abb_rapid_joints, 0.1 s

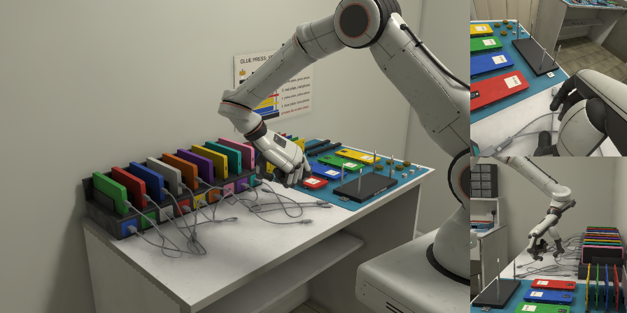R joints -13 40 88 -56 90 142, 644 -10 59, 28 -15 -95, -71 -70 -10, 27, tips 24 33 155, 23 100 156, 9 61 106, -14 57 93, -30 56 84. Torso joints 518. Base. Camera -288 748 572, 79 -51 -34, -55 -84 -2
MoveAbsJ [-12.9,39.9,87.8,-56.2,89.8,142.4], vmax, fine, tool0;
g_MoveTo 27.0;
Set_thumb [23.6,32.5,154.7];
Set_index [23.4,100.4,156.0];
Set_middle [9.1,61.3,105.6];
Set_ring [-13.8,56.8,93.5];
Set_little [-30.1,55.5,84.4];
Set_torso [518.3];
Set_base [0.0,0.0,0.0];

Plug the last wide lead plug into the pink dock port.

MoveAbsJ [-10.1,42.0,83.6,-52.7,96.1,144.1], vmax, fine, tool0;
g_MoveTo 26.9;
Set_thumb [23.2,32.3,154.8];
Set_index [23.2,100.5,156.0];
Set_middle [8.7,61.5,105.1];
Set_ring [-13.9,56.9,93.1];
Set_little [-29.7,55.4,84.4];
